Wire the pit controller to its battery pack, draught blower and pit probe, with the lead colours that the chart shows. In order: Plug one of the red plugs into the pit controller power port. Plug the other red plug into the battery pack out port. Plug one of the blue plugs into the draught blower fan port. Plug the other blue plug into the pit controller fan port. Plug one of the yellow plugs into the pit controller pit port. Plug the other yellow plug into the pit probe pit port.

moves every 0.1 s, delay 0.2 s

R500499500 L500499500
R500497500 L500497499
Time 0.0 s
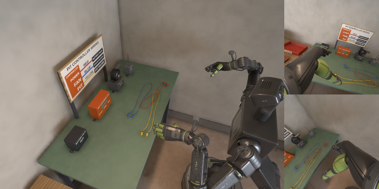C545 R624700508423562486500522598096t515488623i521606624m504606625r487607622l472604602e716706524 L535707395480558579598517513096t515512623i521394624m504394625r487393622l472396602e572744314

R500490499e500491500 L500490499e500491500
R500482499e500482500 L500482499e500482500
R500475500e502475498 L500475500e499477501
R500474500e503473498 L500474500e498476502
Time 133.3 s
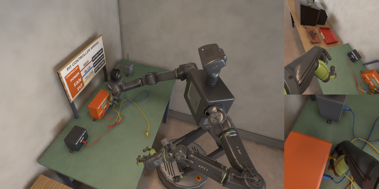C545 R438783503446581475538549578005t515533605i518561609m506545563r490543556l478542551e523732525 L502724362443549566563474573012t517472606i517434608m506456574r490460566l478461559e614697316

R507498499502500505500i500501500m500499505r500500503l501498503e504502508
R506499499501500505500t502501501m500498507r500499503l501497504
R506499499501499504500i500499500m500498508r500498506l500499503
R505499499501499503500t501500501m500500506r500499504l500500502
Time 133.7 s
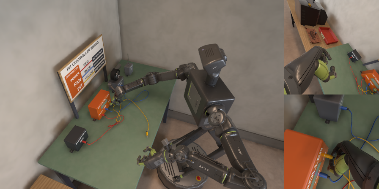C545 R441782502441578477534550580007t516532605i518563609m506544566r490543558l478541553e525734529 L503724362443549566563474573012t517472606i517434608m506456574r490460566l478461559e614696316

R504499499501500503500i500499499m500500502r499500504l500500502
Rm500500502r500500502
Rr500500502l500500502
Rr500500502
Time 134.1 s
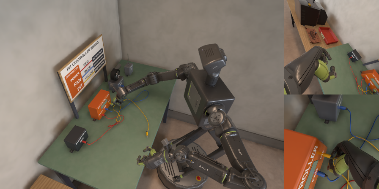C545 R442782501438575478532550581006t517532607i518562608m506543572r490541563l478540556e527735531 L503724362443549566563474573012t517472606i517434608m506456574r490460566l478461559e614696316

Rl500500502
R501499501r500499501
Rr500499501l501500501
hold
Rl501499501
R502497500t500495500i499504500
R508488498
R515478496
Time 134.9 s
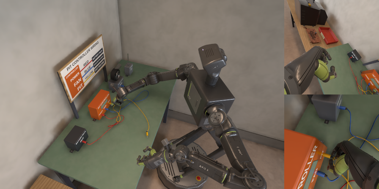C545 R442782501438575478531550581005t517532607i518562608m506543574r490540566l479540559e527735531 L503724362443549566563474573012t517472606i517434608m506456574r490460566l478461559e614696316

R521470493501498500500
R525468490501495501500
R526476487502490502500
R525488485504485502500e506498513
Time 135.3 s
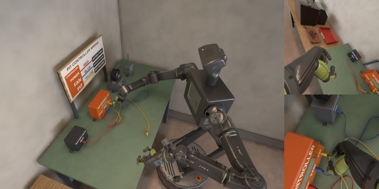C545 R448774499438575478530549581012t517527607i517566608m506543574r490540566l479539560e528734534 L503724362443549566563474573012t517472606i517434608m506456574r490460566l478461559e614696316

R523496485505483503500e506498513
R521499485505482503500
R521500485505481503500
R521499485504481503500
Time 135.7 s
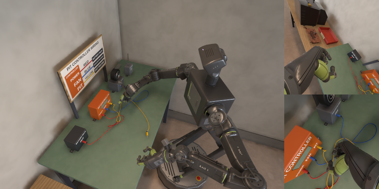C545 R458767492440574469511546588012t517527607i517566608m506543574r490540566l479539560e531733540 L503724362443549566563474573012t517472606i517434608m506456574r490460566l478461559e614696316

R521499485504482503500
R520500485504482503500
R520499485504482504500
R520499485505482504500
